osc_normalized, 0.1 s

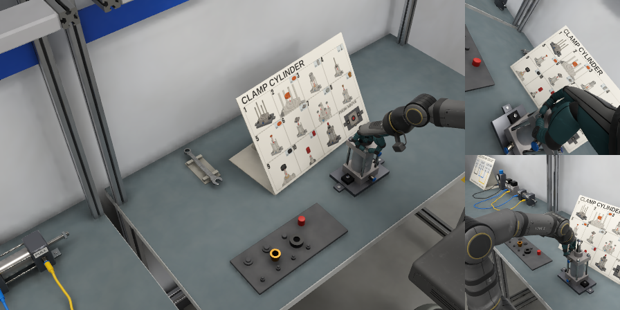R 431 109 138, 0 0 -100, 96 30 0, 2, tips 13 29 91, 16 49 93, 5 37 53. Base. Camera -191 990 1220, 56 -40 -72, -61 -79 -3

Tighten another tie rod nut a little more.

[0.000, 0.000, 0.000, 0.000, 0.000, 0.000, 1.00, -0.012, -0.050, 0.019, -0.006, 0.056, 0.025, 0.000, -0.011, -0.001, 0.000, 0.000, 0.000]
